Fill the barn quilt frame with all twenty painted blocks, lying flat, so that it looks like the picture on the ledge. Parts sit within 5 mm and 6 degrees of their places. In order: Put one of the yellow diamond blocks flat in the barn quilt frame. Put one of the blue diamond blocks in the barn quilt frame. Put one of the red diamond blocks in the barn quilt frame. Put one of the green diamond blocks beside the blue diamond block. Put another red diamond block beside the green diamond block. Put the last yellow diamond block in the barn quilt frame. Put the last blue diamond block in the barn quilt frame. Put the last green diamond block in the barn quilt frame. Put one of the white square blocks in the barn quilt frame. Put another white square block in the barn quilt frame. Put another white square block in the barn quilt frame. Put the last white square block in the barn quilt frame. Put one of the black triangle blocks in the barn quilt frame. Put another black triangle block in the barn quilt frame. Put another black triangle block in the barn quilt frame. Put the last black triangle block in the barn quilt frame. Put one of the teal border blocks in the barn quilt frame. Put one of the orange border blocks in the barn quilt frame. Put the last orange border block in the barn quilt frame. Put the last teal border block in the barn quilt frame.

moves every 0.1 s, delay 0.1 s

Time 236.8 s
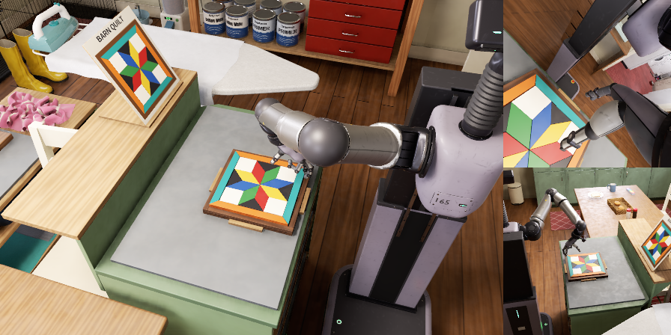C546 R521705459485599507594517471080t513490603i520586605m506590605r492534555e532629398

R452472509495500490500
R454482508496500490500
R463490507497500492500
R472495505497500495500
R483498503498500497500
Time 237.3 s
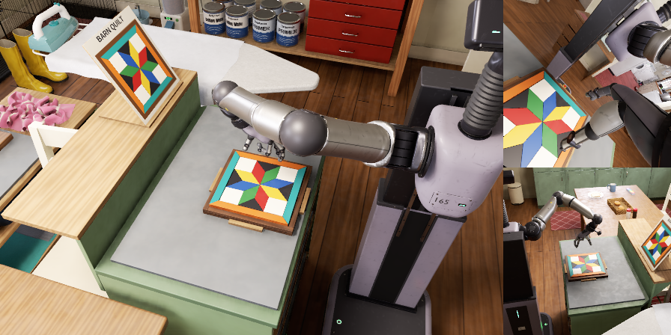C546 R504697462499600501595502470080t513490603i520586605m506590605r492534555e523632409

R491499501
R496499500
R499499500500500500500
hold
hold
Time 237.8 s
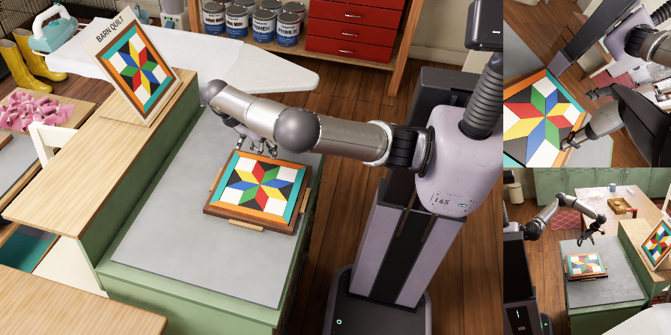C546 R501696463500600500595500470080t513490603i520586605m506590605r492534555e521634411

hold
hold
hold
hold
hold
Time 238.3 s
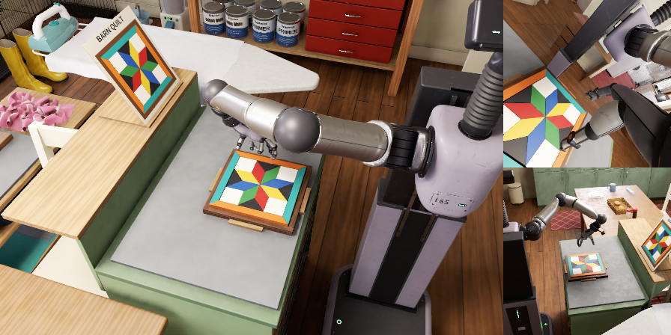C546 R501696463500600500595500470080t513490603i520586605m506590605r492534555e521633411

hold
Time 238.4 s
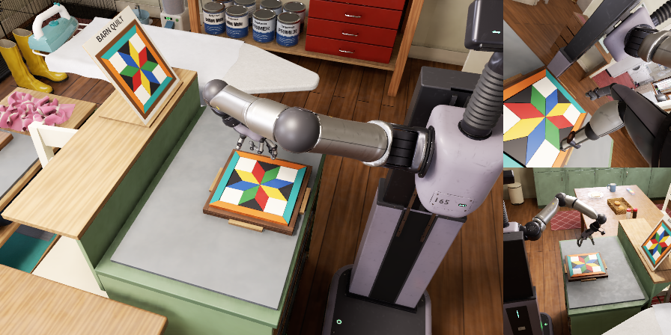C546 R501696463500600500595500470080t513490603i520586605m506590605r492534555e521633411

hold
hold
hold
hold
hold
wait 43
done
